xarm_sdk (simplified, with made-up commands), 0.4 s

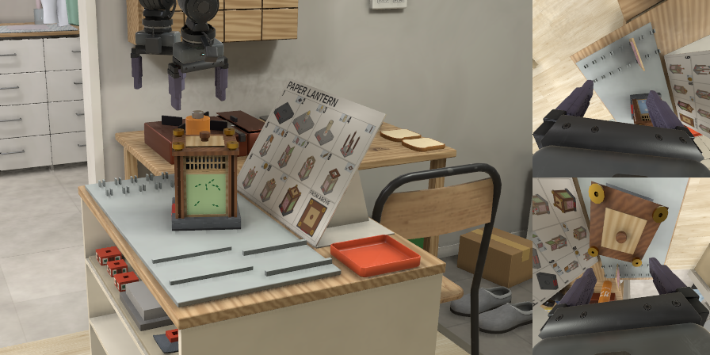R 377 69 1031, 7 21 -97, -99 -9 -9, 94. L 362 288 1022, 0 0 -100, 81 -59 0, 94. Base. Camera -182 -1397 1362, 42 85 -31, 90 -44 2
right.set_servo_cartesian([376.7, 69.3, 1031.3, -174.5, 11.7, -83.5])
right.set_gripper_position(850)
left.set_servo_cartesian([362.2, 287.5, 1022.5, -180.0, 0.1, 53.9])
left.set_gripper_position(850)
base.move(0.0, 0.0, 0.0)

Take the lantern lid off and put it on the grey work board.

right.set_servo_cartesian([382.6, 3.9, 1037.0, -179.4, 1.0, -87.8])
left.set_servo_cartesian([361.9, 287.5, 1022.5, -180.0, 0.1, 53.9])
base.move(0.0, 0.1, 0.0)
